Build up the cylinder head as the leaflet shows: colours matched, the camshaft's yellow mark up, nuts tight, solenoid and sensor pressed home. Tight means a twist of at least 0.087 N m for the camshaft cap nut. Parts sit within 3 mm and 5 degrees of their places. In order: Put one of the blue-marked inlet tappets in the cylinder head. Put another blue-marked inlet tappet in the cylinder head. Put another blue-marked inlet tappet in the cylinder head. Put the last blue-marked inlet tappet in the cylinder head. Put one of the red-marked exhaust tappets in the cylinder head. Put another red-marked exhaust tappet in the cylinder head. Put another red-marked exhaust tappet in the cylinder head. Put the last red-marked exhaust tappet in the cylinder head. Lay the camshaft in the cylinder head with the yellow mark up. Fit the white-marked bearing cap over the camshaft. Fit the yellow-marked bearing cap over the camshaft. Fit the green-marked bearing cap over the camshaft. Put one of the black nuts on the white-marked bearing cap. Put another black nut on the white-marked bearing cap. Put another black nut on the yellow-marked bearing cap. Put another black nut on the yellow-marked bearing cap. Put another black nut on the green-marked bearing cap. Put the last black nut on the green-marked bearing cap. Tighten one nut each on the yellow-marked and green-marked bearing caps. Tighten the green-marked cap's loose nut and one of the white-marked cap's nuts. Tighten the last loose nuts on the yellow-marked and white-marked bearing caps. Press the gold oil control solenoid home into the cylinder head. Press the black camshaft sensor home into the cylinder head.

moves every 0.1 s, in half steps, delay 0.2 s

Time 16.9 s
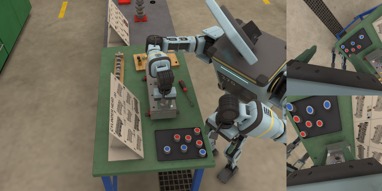C546 R518758473500600501400500494045e508711548 L568724397499600500437499578110e638703390

R503562390
R500576411
R499588433
R498588458
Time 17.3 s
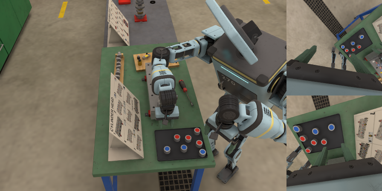C546 R520766447500600501400500494045e517715523 L568724397499600500437499578110e638703390

R497578478
R498562489
R499542496498498501500
R499524498
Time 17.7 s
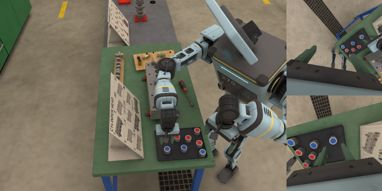C546 R520783436500600501400500494045e523724513 L568724397499600500437499578110e638703390

R498512501
R498506501
R500502500
hold
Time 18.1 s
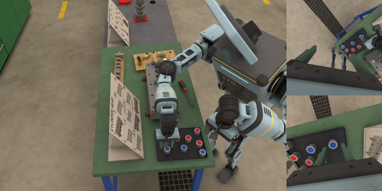C546 R520790436500600500400500493045e524728512 L568724397499600500437499578110e638703390

hold
R500500500
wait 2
R502516503
R506530506
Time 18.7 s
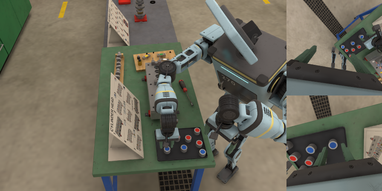C546 R520790436499600500400499493045e524728512 L568724397499600500437499578110e638703390

R507538507
R505536504
R504528502
R502516499
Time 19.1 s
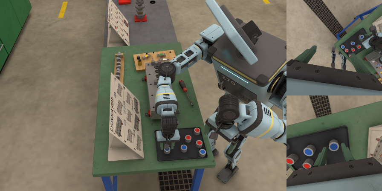C546 R521796437500600500400500493045e524730513 L568724397499600500437499578110e638703390

R500506500
hold
hold
R500500500500500500460
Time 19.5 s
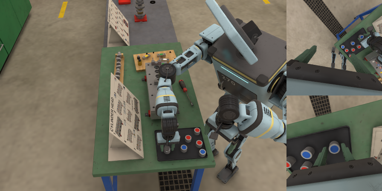C546 R521799437499600500400499493045e524733512 L568724397499600500437499578110e638703390

R500500500500500500460
R500500500500500500464
hold
R500492500
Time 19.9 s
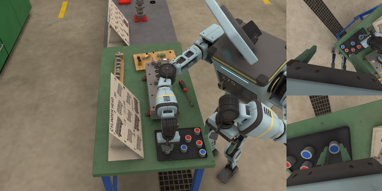C546 R521799437499600500400499493034e524733512 L568724397499600500437499578110e638703390

R500474500
R498446501
R499420503
R499400513
R500388529
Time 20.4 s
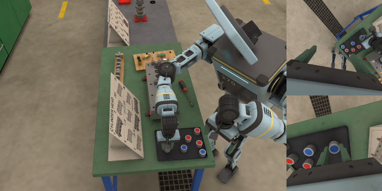C546 R521794437499600500400499493033e523730513 L568724397499600500437499578110e638703390

R497390553
R495402575
R494422595
R496442609
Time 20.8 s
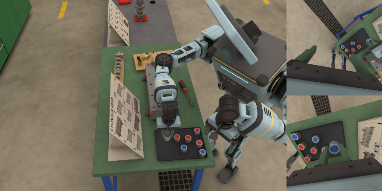C546 R521771443499600500400499493033e518718520 L568724397499600501437499578110e638703390

R495458619501502497500e465474613
R494474624e473482617
R494484627e479498620
R495492626e489504620
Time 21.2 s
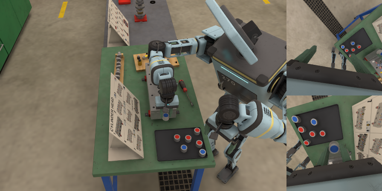C546 R519758465499600499400499493033e510711541 L568724397499600500437499578110e638703390

R495498629
R494496627502500499500
R495506629
R494500627
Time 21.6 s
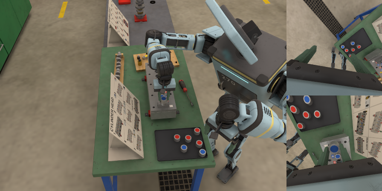C546 R518755489499600499400499494033e507711568 L568724397499600500437499578110e638702390

R494502624
R495502614
R495512597
R496528573
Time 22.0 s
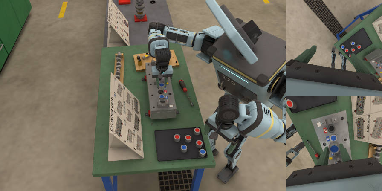C546 R517755519499600500400499494033e513714595 L568724397499600500437499578110e638703390

R497546545
R499556520
R501552504
R500538500
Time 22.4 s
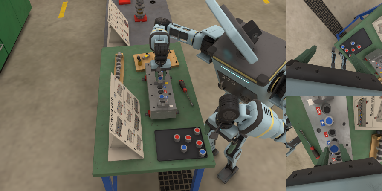C546 R516760535499600500400499494033e521718611 L568724398499600500437499578110e638703390

R500520500
R500510500
R500504500
hold
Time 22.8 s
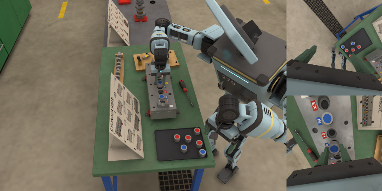C546 R516769536499600500400499494033e522720612 L568724397499600500437499578110e638703390

R500500500
hold
hold
R500500500
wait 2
R501506504
R500512507500498500500
R501514504
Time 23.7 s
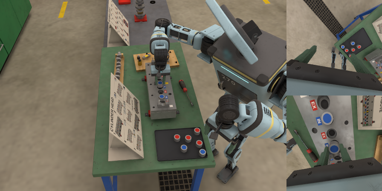C546 R516770536499600500400499494033e522721612 L568724397499600500437499578110e638703390

R500512500
R500510500
R500510500
R500512500
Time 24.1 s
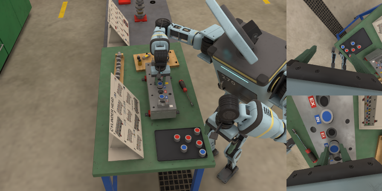C546 R516773537499600500400499493033e523721613 L568724397499600500437499578110e638703390

R500516500
R500516500
R500514500
R500510500
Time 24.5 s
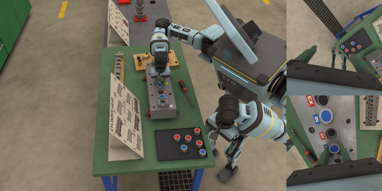C546 R516776537499600500400499493033e523722613 L568724397499600500437499578110e638703390

R500506500
hold
hold
R500502500500500500511
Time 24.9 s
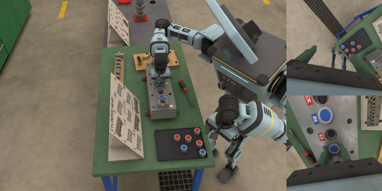C546 R516778537499600500400499493033e523722613 L568724397499600500437499578110e638703390

hold
hold
hold
R500490500
R500470500
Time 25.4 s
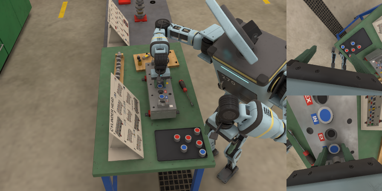C546 R516778537499600500400499493044e523722613 L568724397499600500437499578110e638703390

R501446497
R499424496
R506422479e481478475
R514438449e464472447
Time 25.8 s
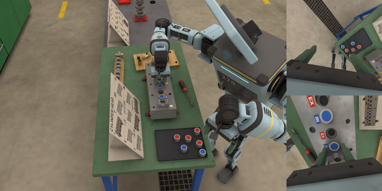C546 R516772537499600500400499493044e523721613 L568724397499600500437499578110e638703390

R524460417
R532482390
R536498375
R537502369e459484359
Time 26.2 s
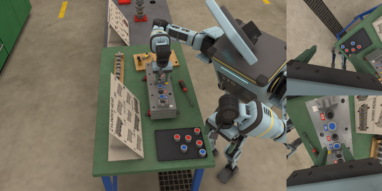C546 R519759527499600500400499493044e516716602 L568724398499600500437499578110e637703390

R537502369e473484359
R537500369e487482359
R537502369e500486363
R536506370e511496365
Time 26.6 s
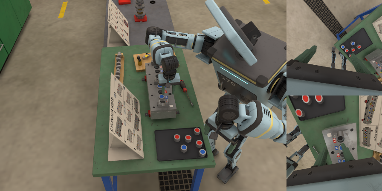C546 R525758503499600501400499493044e507713573 L568724397500600500437499578110e637704390

R536516370e522502367
R535522373e530508376
R533536377e539512382
R532556382
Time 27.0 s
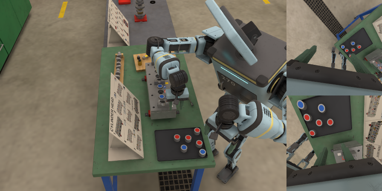C546 R534759475499600501400499493044e509711543 L568724397500600500437499578110e637703390

R526570396
R520588419
R512590446
R504584471
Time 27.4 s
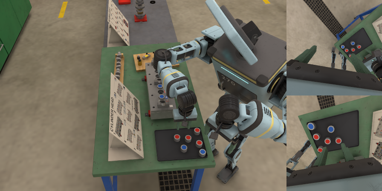C546 R542770447500600501400500493044e519716519 L568724397499600500437499578110e638703390

R500566486
R499548496
R499528498
R498514501
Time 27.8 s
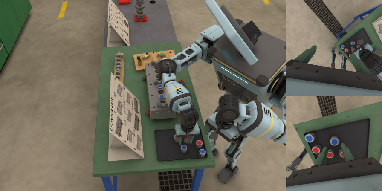C546 R544786439500600501400500493044e524725512 L568724397499600500437499578110e638703390

R498506501
hold
hold
R500500500
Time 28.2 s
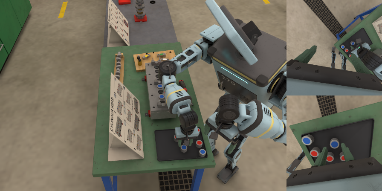C546 R544791438499600500400500493044e524728512 L568724397499600500437499578110e638703390

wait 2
R500514500
R498530501
R498536501
R498530501
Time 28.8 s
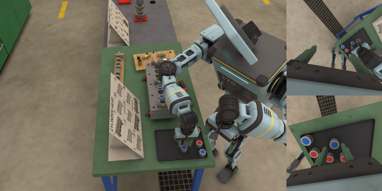C546 R544792438500600500400500493044e524728512 L568724397499600500437499578110e638703390

R500522500
R500516500
hold
R500502500
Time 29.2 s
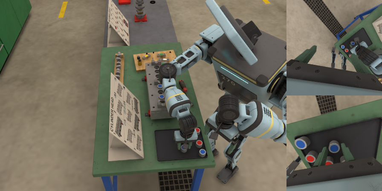C546 R544799439500600501400500493044e525732512 L568724397499600500437499578110e638703390

hold
hold
R500500500500500500460
R500500500500500500460
R500500500500500500460
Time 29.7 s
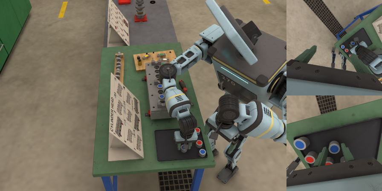C546 R544800439500600500400500493044e525732512 L568724397499600500437499578110e638703390

hold
R500490500
R500472500
R498444501
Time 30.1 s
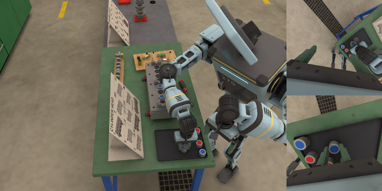C546 R544800439500600500400500493034e525732512 L568724397499600500437499578110e638703390

R499418503
R497396514
R492384532
R486390555
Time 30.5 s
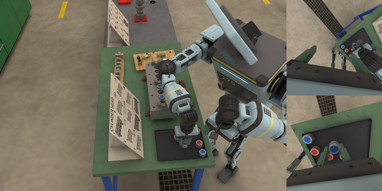C546 R544786439499600500400499493034e523727512 L568724397499600500437499578110e638703390

R480404578
R474426597e458456588
R471442611e458466605
R471460618e462482612
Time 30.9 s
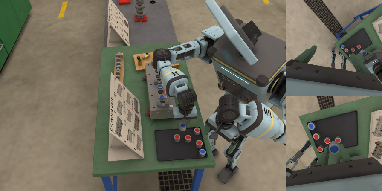C546 R540764452499600500400499493034e517715523 L568724397499600501437499578110e638703390

R470474624e468494620
R469486627e477500624
R469494629e488502629
R468498628
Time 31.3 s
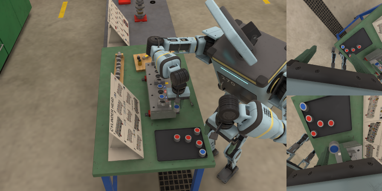C546 R535756474499600500400499493034e509710546 L568724397499600501437499578110e637704390

R468500628
R469504629
R468502628
R468502628
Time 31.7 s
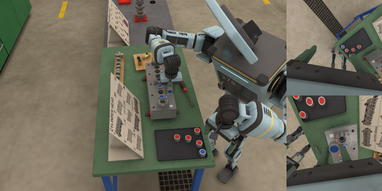C546 R527755505499600500400499493034e508711575 L568724397499600501437499578110e638703390

R469500627
R470500624
R470502617
R472510603
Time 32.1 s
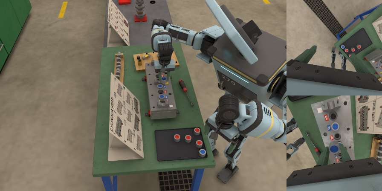C546 R521756528499600500400499493034e517716604 L568724397499600500437499578110e638703390

R479526579
R487542549e542518542
R495556525
R500554507
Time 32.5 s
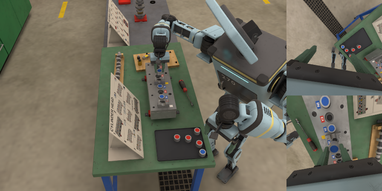C546 R515759551499600500400499493034e532720623 L568724398499600500437499578110e638703390

R500538500
R500524500
R500510500
R500504500
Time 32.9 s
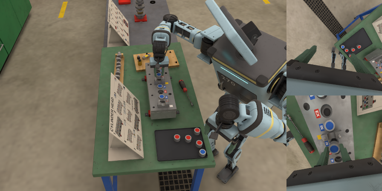C546 R515769553500600501400500493034e535722627 L568724397499600500437499578110e637703390

hold
hold
R500500500
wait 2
R502508496
R503516493502502499500
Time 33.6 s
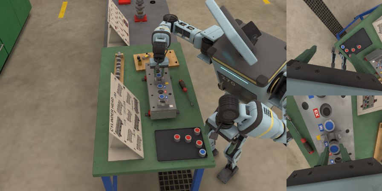C546 R515770553499600500400499493034e535722627 L568724397499600500437499578110e637703390

R501516494
R499512498
R500510500
R500510500
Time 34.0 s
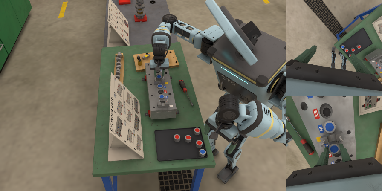C546 R515773552500600501400500494034e534722626 L568724397499600500437499578110e637703390

R500512500
R500514500
R500516500
R500514500
